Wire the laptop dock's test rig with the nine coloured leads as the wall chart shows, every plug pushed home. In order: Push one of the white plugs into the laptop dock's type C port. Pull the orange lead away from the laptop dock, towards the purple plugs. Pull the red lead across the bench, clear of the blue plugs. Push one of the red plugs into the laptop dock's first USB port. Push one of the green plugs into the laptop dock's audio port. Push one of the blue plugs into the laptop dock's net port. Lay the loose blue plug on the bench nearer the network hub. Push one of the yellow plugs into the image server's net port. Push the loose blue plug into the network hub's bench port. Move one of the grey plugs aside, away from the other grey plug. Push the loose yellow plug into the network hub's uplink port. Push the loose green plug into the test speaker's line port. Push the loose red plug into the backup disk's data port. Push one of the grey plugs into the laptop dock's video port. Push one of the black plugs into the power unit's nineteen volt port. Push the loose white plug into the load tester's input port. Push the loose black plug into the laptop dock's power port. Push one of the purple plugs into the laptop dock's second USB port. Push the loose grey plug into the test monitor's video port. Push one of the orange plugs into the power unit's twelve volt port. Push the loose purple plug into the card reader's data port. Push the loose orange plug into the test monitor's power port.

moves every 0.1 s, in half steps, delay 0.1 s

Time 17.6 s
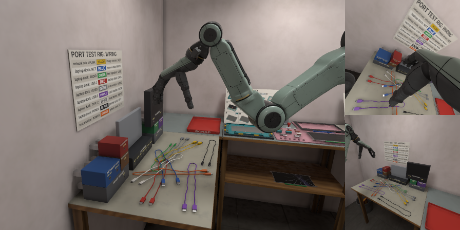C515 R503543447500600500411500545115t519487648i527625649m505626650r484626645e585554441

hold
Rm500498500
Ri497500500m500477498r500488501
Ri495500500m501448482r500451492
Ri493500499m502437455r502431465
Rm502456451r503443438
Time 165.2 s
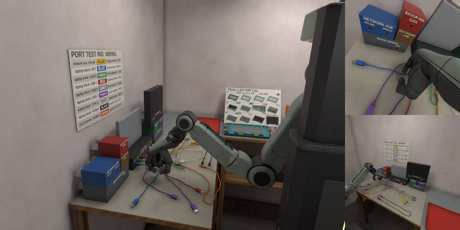C515 R489623462500598479418512556008t522537629i524576631m508552590r487549579e587607442

R500454500e497458501
R500448500e496456500
R500452500e496458500
R500458500e498460499
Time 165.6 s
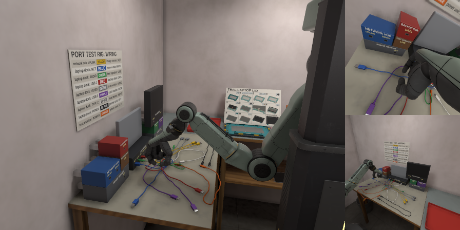C515 R489611462500598479418512556008t522537629i524576631m508552590r487549579e586598442

R502462501e500460500
R502460501e500460500
R500462500e500460500
R500460500e500460500
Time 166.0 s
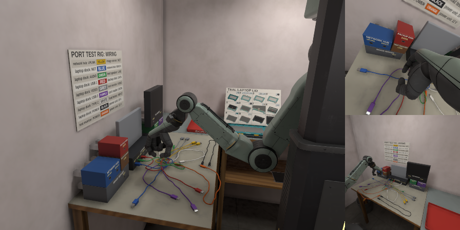C515 R489602462500598479418512556008t522537629i524576631m508552590r487549579e586589442

R500460500e500460500
R500464500e501460498
R500474500e505462498
R500486500e505478498
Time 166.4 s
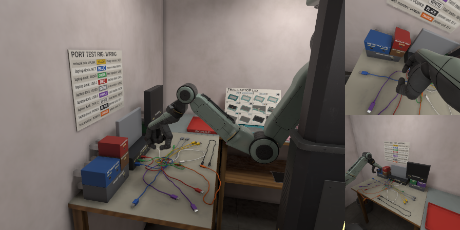C515 R489595462500598479418512556008t522537629i524576631m508552590r487549579e587580442

hold
hold
hold
hold
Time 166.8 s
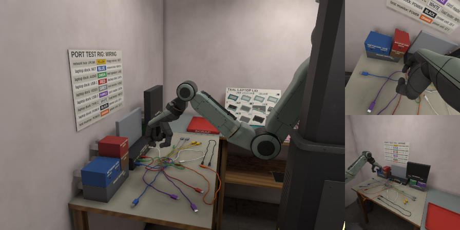C515 R489594462500598479418512556008t522537629i524576631m508552590r487549579e587580442

R510500513501502498500
R519500530501504498500
R533502558501510498500
R547504582502514496500
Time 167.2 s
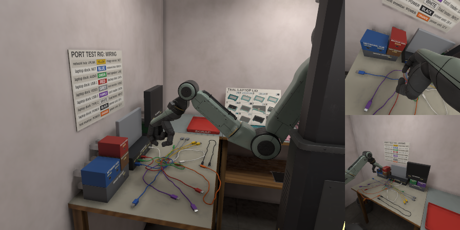C515 R494595472501598480422513561008t522537629i524576631m508552590r487549579e589580444

R554508596502514496500
R555512598502514496500
R558516597501516498500
R558518597501516498500
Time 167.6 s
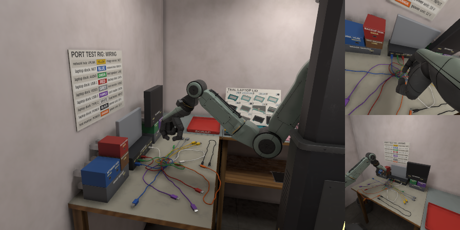C515 R507598494500598479430515570008t522537629i524576631m508552590r487549579e595582450

R556520597503516499500
R556524597502516501500
R556528597502516501500
R556528597502516501500
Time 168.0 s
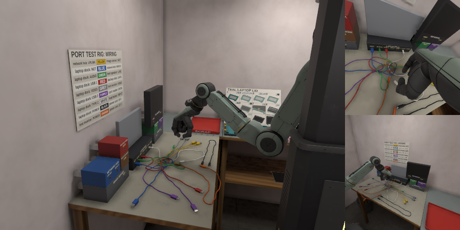C515 R518602513497598480437514577008t522537629i524576631m508552590r487549579e600582455

R557530595501514503500
R557530595501514503500
R557532595501516503500
R557534593502516505500
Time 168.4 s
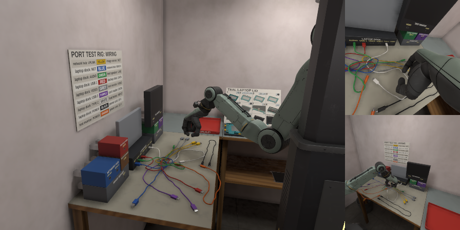C515 R532610536492598480447513584008t522537629i524576631m508552590r487549579e604582460

R556536592504514506500
R556538592502514505500
R557538593502514505500
R557538593504512506500
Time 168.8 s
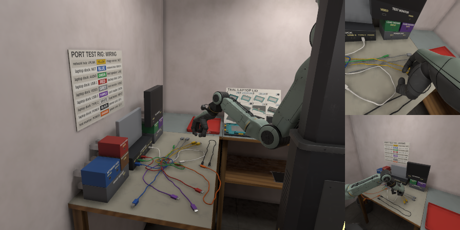C515 R543618555487597481454511588008t522537629i524576631m508552590r487549579e608580467

R556540590503512508500
R556540586503510508500
R544534569504508506500
R530524550
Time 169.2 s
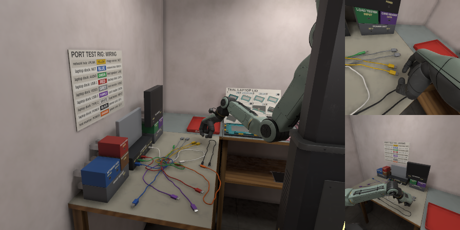C515 R555627574480596483461508592009t522537629i524576631m508552590r487549579e611577476

R514514524
R503504508502500501500
hold
hold
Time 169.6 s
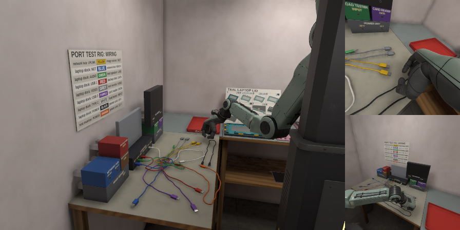C515 R556628576479596483461507592009t522537629i524576631m508552590r487549579e612576478

hold
R489504495
R478508490
R469512486
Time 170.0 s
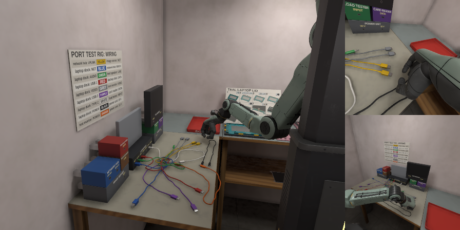C515 R553629575479596484461507592009t522537629i524576631m508552590r487549579e611576478

R465518485
R469524486
R478526490501500503500
R485524494
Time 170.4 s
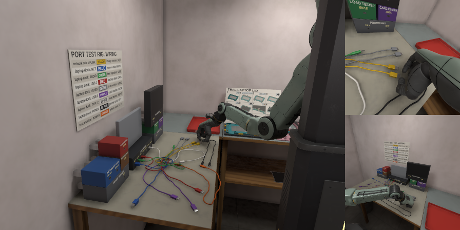C515 R547634573479596484460507592008t522537629i524576631m508552590r487549579e608576477

R493520495
R496510498
R500506500
hold
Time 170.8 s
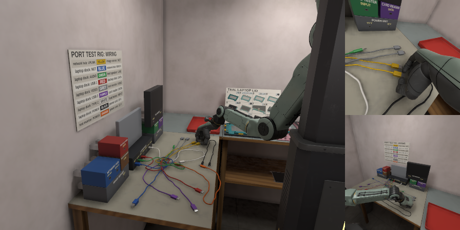C515 R546637572478596484460506592008t522537629i524575630m508552590r487549579e608576476

hold
Rt500501499i500499500
Rt500505499i500495500
Rt500504500
Rt500503500i500495500
Rt500502500i501495500
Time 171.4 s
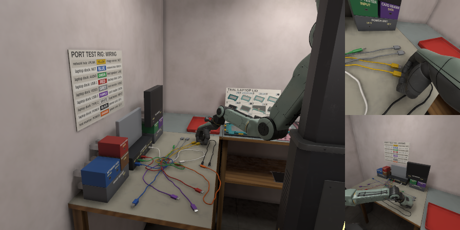C515 R546637572478596484460506592002t522541629i524570631m508552590r487549579e608576476

Rt500502500i501495500
Rt500500499i500499499
Rt500504497i500497497m500500497r500500497
Rt501508496i501493496m500499496
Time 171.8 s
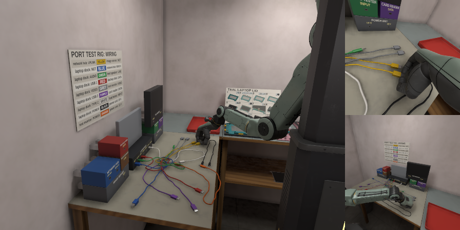C515 R546637572478596484460506592000t522541628i524569630m508552589r487549579e608576476

Ri501493496r500500496
Ri501493497m500500496r500500497
Rt500504498i500496499m500500496r500500497
Rt500503499i500497500m500500496r500500497
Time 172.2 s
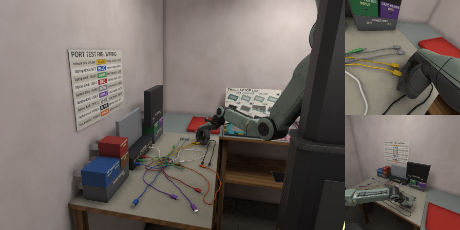C515 R546637572478596484460506592000t523542628i525568630m508552583r487549574e608576476

Rm500500496r500501497
R500498500m500500496r500501497
R500492500m500500496r500501497
R500488500
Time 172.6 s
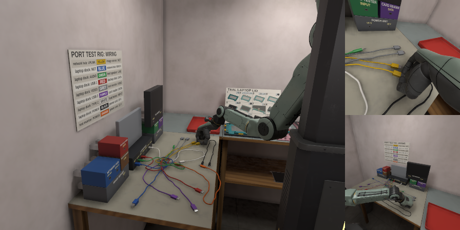C515 R546636572478596484460506592000t522541628i524568631m508552578r487550570e608576476

R501490498t501505498i501496498m500501498r500501498
hold
hold
R499500502
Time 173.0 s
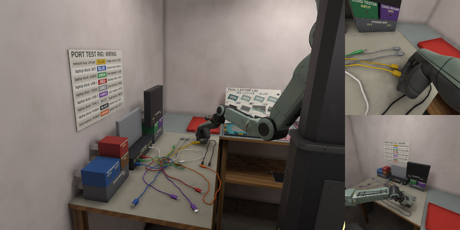C515 R546635572478596484460506592000t523541628i525568631m508553576r487551568e608577476

R500498500
R503492493500502500500
R506484481498504499500
R512468464497508501500
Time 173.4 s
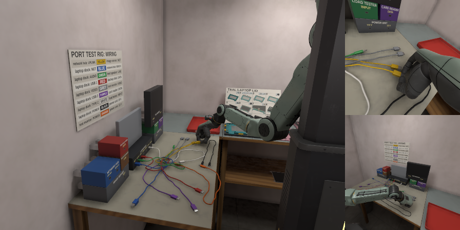C515 R547632569478596484463507593000t523541628i525568631m508553576r487551568e609578474

R517458446498514504500t500505498i500495498m500501500r499501499
R518456429498520504500t501506498i501494498
R515458417498524505500t500507497i501493497
R509466406498528505500t501508496
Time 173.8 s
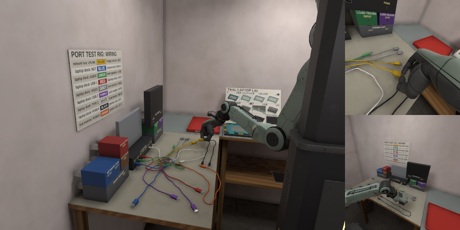C515 R550624556473595487476506597000t523541629i525567631m508554576r486552567e614584459

R506476398498532505500t501509496i502492496
R502482392497536507500t501510495i502491495m500500499
R501484389497536507500
R500486391498536505500
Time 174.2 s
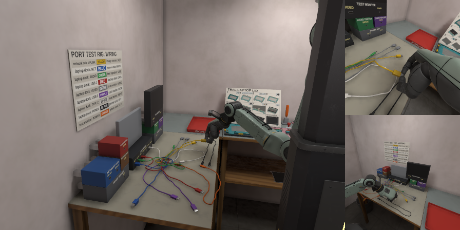C515 R551618530465593496506506600000t523543628i525566630m508554575r486552567e623588438

R497488394498536505500t501509496
R488496403498534504500
R483504414498532504500
R479508419500532504500
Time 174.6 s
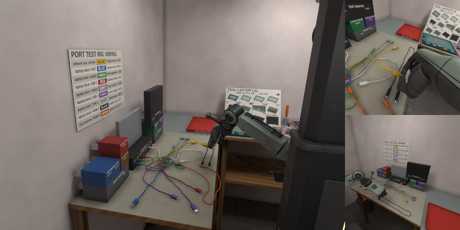C515 R549617512462592505529506596000t523543629i525566630m508554575r486552567e631588428

R477512422500532504500
R477514422499532502500
R476514422499532502500
R473516423499532502500
